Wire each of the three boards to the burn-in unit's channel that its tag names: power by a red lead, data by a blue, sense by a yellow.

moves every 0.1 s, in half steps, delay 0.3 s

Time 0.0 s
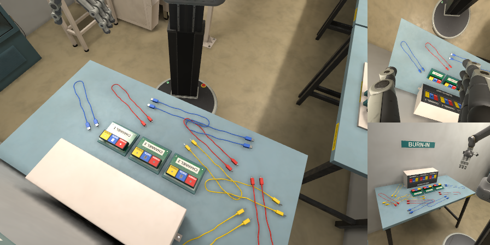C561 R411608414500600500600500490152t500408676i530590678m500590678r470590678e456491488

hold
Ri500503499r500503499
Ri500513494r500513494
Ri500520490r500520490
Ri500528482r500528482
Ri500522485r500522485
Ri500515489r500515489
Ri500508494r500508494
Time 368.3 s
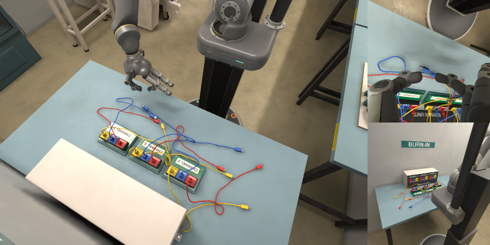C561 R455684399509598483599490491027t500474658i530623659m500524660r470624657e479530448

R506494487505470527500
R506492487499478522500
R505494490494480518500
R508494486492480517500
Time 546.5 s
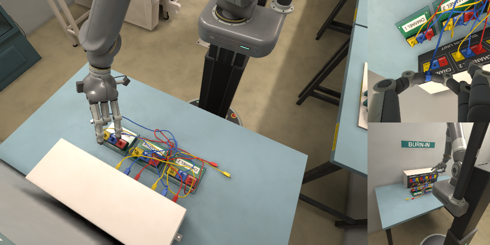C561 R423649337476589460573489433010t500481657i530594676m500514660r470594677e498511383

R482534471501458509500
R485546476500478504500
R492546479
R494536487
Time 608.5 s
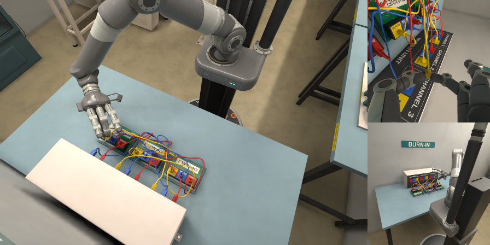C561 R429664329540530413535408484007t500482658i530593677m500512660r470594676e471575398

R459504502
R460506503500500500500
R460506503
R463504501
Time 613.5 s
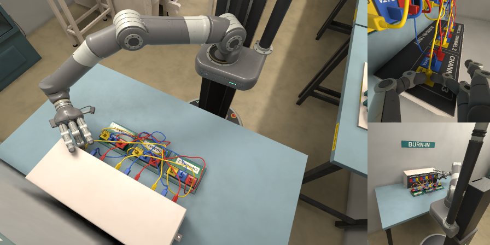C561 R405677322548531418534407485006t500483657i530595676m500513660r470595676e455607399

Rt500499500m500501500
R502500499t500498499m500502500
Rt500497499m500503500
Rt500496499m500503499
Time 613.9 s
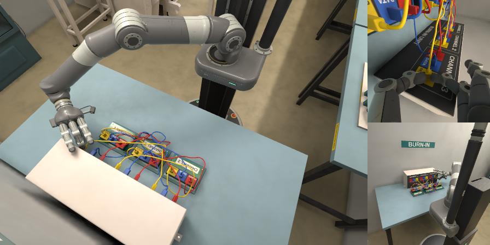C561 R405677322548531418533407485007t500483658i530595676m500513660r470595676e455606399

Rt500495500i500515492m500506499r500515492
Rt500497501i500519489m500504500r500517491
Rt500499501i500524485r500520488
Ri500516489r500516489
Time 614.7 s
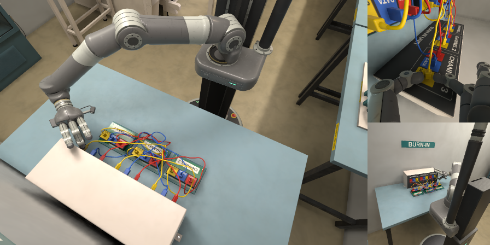C561 R405677322548531418533407485019t500477658i530619662m500520660r470617663e455606400

R483458545505484497500i500501499r500501499
R488454545509480495500
R490450541509478495500r500503497
R495458534507482496500
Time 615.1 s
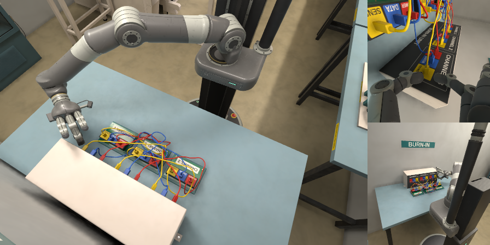C561 R401671331553532421533407485022t500477657i530624657m500521660r470622659e453609405

R498470527505490497500
R501484513
R502494503
R502500499499498498500
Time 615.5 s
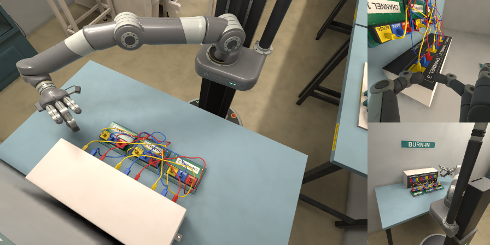C561 R400662338562535430533407483022t500476657i530623658m500522660r470622659e450616410

hold
hold
R506480499504500507500
R511466495508500514500
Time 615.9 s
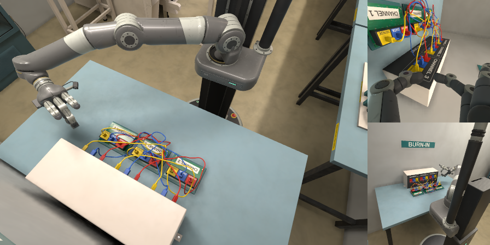C561 R400661339564534431532407483022t500476657i530623659m500522660r470622659e450617410

R518466487516500526500
R519480481525498537500
R523482472531498544500
R531484462536498551500e595376421
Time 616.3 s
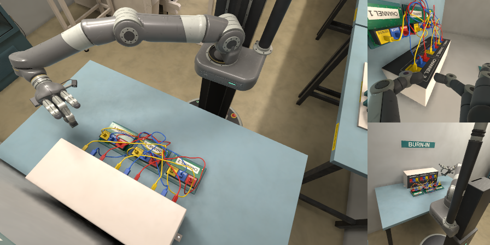C561 R402656338560545433542412478022t500476657i530623659m500522660r470622659e454602407

R535486458538496552500e605390427
R535490458536494548500
R531494458537494545500
R528494462538494543500
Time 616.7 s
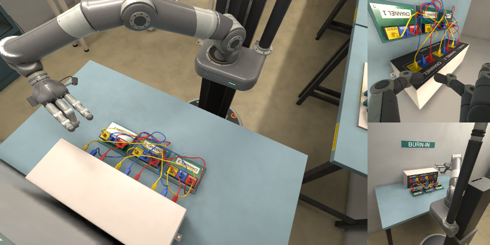C561 R408654331539577450569440460022t500476657i530623659m500522660r470622659e473577391

R526496466537494541500
R519498474533494539500
R515500482529496532500
R509504488520498521500
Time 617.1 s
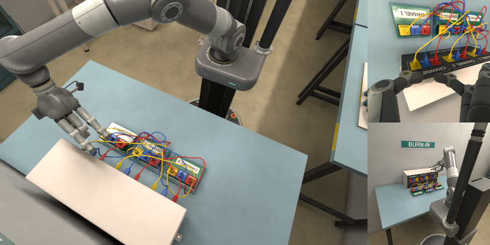C561 R413653323512596475585477453022t500476657i530623659m500522660r470622659e494566377

R505506490512498512500
R502506496506498506500
hold
hold
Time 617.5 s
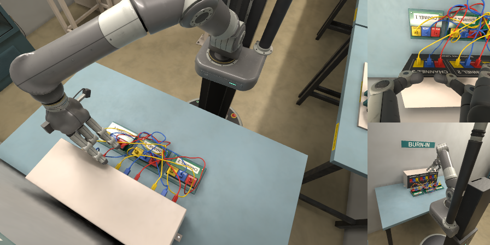C561 R415653321496599490588499453022t500476657i530623659m500522660r470622659e505565370

hold
hold
hold
R503498501
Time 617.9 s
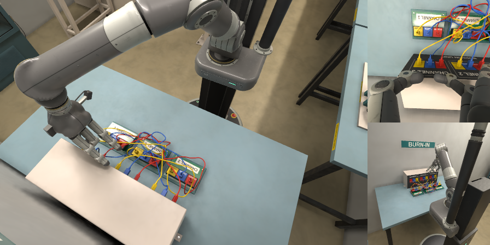C561 R415654321495599491589500453022t500476657i530623659m500522660r470622659e506565370

R516486500
R536474494
R565478477
R586492457
R598502445
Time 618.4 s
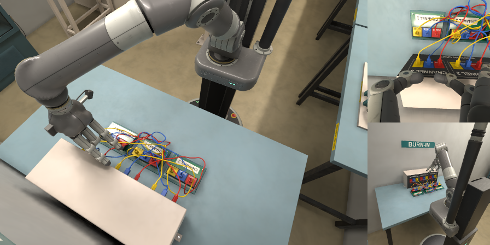C561 R419651320495599490589500453022t500476657i530623659m500522660r470622659e509562371

R601504443
R603506442e551486499
R600506442e546488498
R599508443
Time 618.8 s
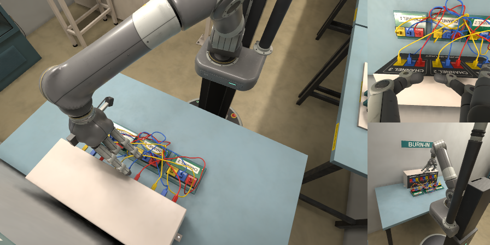C561 R442650308494599491588501453022t500476657i530623659m500522660r470622659e523557370

R595508445
R581506453
R564506463
R544508476
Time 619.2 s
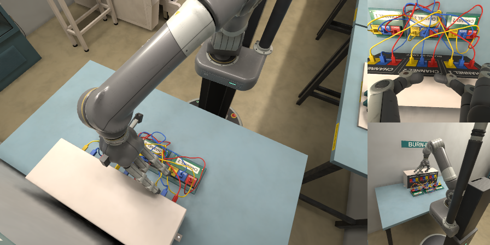C561 R464652295494599491588501453022t500476657i530623659m500522660r470622659e533555369

R526508484
R510504494
R502502499
hold
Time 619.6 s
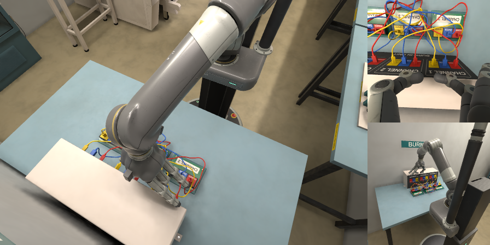C561 R472654290494599491588501453022t500476657i530623659m500522660r470622659e539556368

hold
hold
R506482517t500491501m500508500
R512462539t500485504m500517506
R511446561501492497500t500482512m500519515
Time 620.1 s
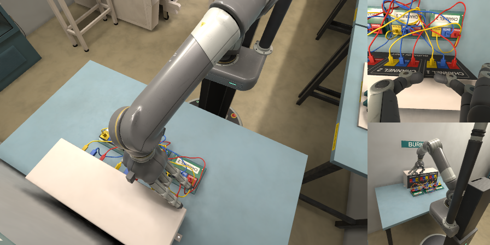C561 R473654290495599491588500453022t500476657i530623659m500522660r470622659e539556368

R502444576503482493500t500474517m500525516
R492444587502478492500t500473514m500527511
R487442594503480493500t500471508m500529505
R486440600501486495500t500470503m500527502
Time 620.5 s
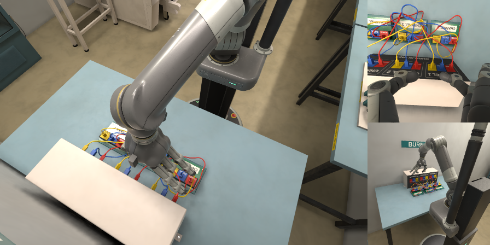C561 R475644302497600491591499459061t500458668i530623659m500543673r470622659e540548379

R482442602499490494500t500479500m500518500
R481442603497492495500
R482442602496492498500
R485444598498486501500
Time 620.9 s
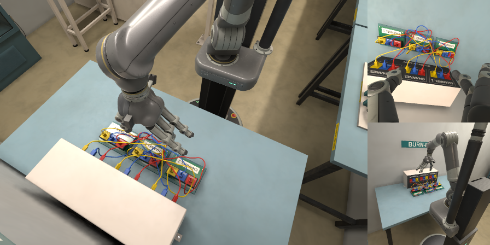C561 R471629326503599489596494471131t500422676i530623659m500576678r470622659e538539399

R485450591500480504500
R485460572507478508500
R490472553510478508500
R494484532509482506500
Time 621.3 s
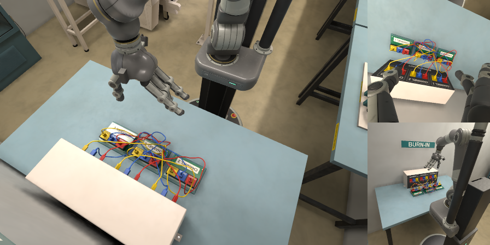C561 R468619345503599487598495481134t500421676i530623659m500578678r470622659e537535421

R498494520507488503500
R499500510
hold
hold
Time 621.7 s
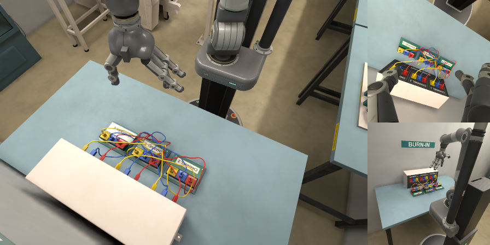C561 R467615354500600492600500495134t500420676i530623659m500578678r470622659e537534428

hold
hold
hold
hold
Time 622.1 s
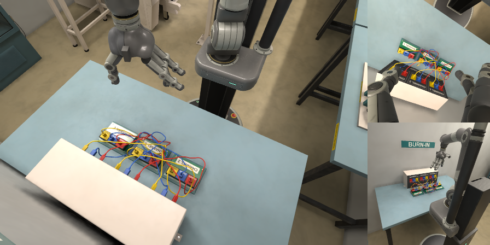C561 R467615354500600493600500495134t500420676i530623659m500578678r470622659e537534428

hold
hold
hold
hold
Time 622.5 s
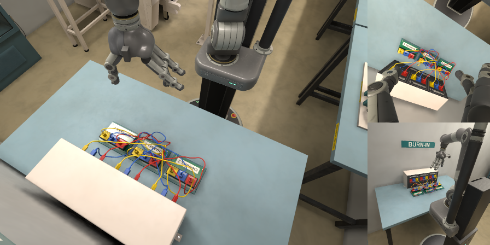C561 R467615354500600493600500495134t500420676i530623659m500578678r470622659e537534427

hold
hold
hold
hold
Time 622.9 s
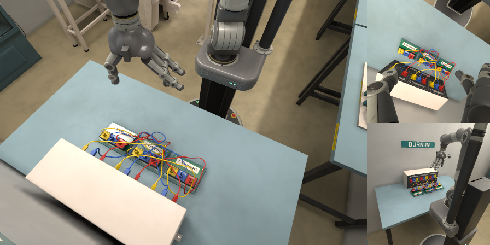C561 R467615354500600493600500495134t500420676i530623659m500578678r470622659e537534427

done
